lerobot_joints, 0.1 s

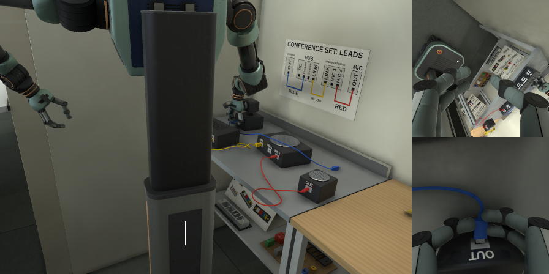R joints 20 27 57 29 -74 -25, 524 -472 30, 13 1 -99, 98 17 13, 9, tips 0 -14 129, 12 10 129, -12 14 130. L joints -55 111 107 163 -26 89, 375 346 178, 13 -57 -81, 59 -62 52, 30, tips 0 24 146, 12 -23 147, -12 -23 147. Torso joints 896. Base. Camera -897 212 608, 86 -32 -39, -33 -94 3
{"right_j1.pos": 20.3, "right_j2.pos": 27.4, "right_j3.pos": 57.5, "right_j4.pos": 28.5, "right_j5.pos": -73.9, "right_j6.pos": -25.1, "right_grip.pos": 7, "right_thumb_x.pos": 0.0, "right_thumb_y.pos": -14.1, "right_thumb_z.pos": 128.6, "right_index_x.pos": 11.5, "right_index_y.pos": 9.6, "right_index_z.pos": 129.1, "right_middle_x.pos": -11.5, "right_middle_y.pos": 14.3, "right_middle_z.pos": 129.9, "left_j1.pos": -55.2, "left_j2.pos": 111.5, "left_j3.pos": 106.7, "left_j4.pos": 163.2, "left_j5.pos": -25.9, "left_j6.pos": 88.9, "left_grip.pos": 23, "left_thumb_x.pos": 0.0, "left_thumb_y.pos": 23.9, "left_thumb_z.pos": 145.6, "left_index_x.pos": 11.5, "left_index_y.pos": -22.8, "left_index_z.pos": 146.8, "left_middle_x.pos": -11.5, "left_middle_y.pos": -22.8, "left_middle_z.pos": 146.8, "t1.pos": 896.0, "forward.pos": 0.0, "left.pos": 0.0, "turn_left.pos": 0.0}

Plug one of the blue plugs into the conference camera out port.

{"right_j1.pos": 20.8, "right_j2.pos": 27.9, "right_j3.pos": 56.3, "right_j4.pos": 28.9, "right_j5.pos": -73.4, "right_j6.pos": -25.9, "right_grip.pos": 0, "right_thumb_x.pos": 0.0, "right_thumb_y.pos": -2.1, "right_thumb_z.pos": 120.8, "right_index_x.pos": 11.5, "right_index_y.pos": -0.1, "right_index_z.pos": 123.8, "right_middle_x.pos": -11.5, "right_middle_y.pos": 2.3, "right_middle_z.pos": 123.8, "left_j1.pos": -55.2, "left_j2.pos": 111.5, "left_j3.pos": 106.7, "left_j4.pos": 163.2, "left_j5.pos": -25.8, "left_j6.pos": 88.9, "left_grip.pos": 24, "left_thumb_x.pos": 0.0, "left_thumb_y.pos": 24.4, "left_thumb_z.pos": 146.0, "left_index_x.pos": 11.5, "left_index_y.pos": -23.1, "left_index_z.pos": 146.9, "left_middle_x.pos": -11.5, "left_middle_y.pos": -23.1, "left_middle_z.pos": 146.9, "t1.pos": 896.0, "forward.pos": 0.0, "left.pos": 0.1, "turn_left.pos": 0.0}
